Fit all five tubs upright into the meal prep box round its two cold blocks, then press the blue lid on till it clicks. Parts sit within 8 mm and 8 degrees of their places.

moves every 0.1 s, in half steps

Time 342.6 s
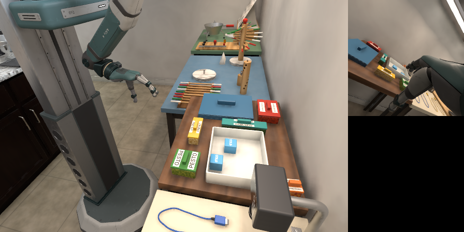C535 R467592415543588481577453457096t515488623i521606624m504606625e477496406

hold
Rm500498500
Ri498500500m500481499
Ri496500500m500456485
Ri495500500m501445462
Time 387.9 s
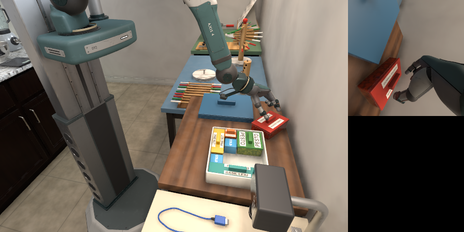C535 R587614406544569442580500560041t515509624i515585625m506544574e503496421

R492526497497498498500
R492528497i500495500
R498518499t500504500i500495500
R500510500i500495500
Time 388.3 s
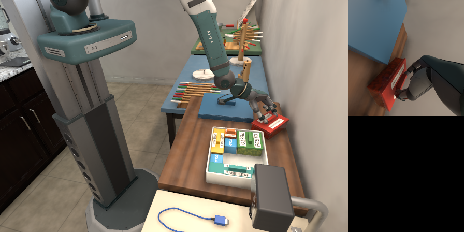C535 R586619406545567441579500561031t515515624i515579626m506544574e503501421

Rt500503500i500499500
Rt500499500i500499500
Rt500504500i500495499m500500499
Rt500506500i500492499m500500497
R498500499502502501500
R500498497513508510500t501507499m500500497
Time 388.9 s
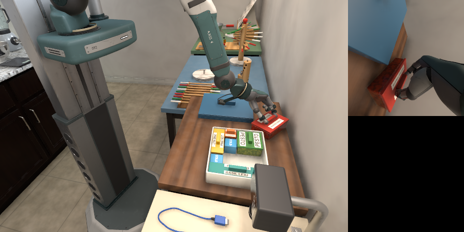C535 R586619405544569442580500560030t514516624i515577625m506544571e503501421

R502494497525518517500i501493499m500500497
R505494496532524520500m500500497
R505494494535528520500m500500497
R504494495535532517500
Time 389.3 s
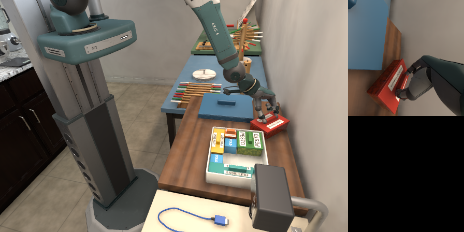C535 R586619405523586454590500544030t515516624i515576625m506544567e503497420

R502494494536536515500m500500497
R503494492536538513500
R502496491533538510500
R501498493531538506500
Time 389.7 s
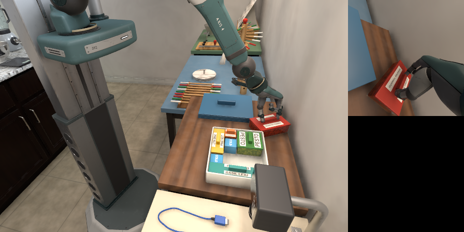C535 R586619404504597474599500517030t515516624i515576625m506544565e503497418

R501498493530538503500
R499498494526534502500
R499498494520526500500
R498498496510514500500
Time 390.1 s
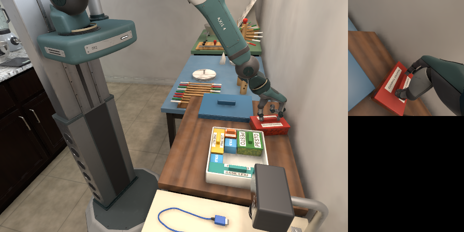C535 R585618404499600491600500494030t515516624i515576625m506544565e502497417

R498498499503504500500
hold
hold
R501474498t500510499i501491499m500501499
R500446497t500511499i501490499m500501498
